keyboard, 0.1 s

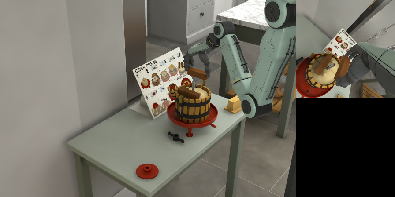R 219 787 1641, 7 99 10, -76 -1 65, 96, tips 20 0 149, 28 115 150, 5 115 150, -16 110 145. Base. Camera 1072, -1 49 87, 100 2 0

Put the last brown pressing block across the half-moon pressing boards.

> x15 B 1 0 0.0
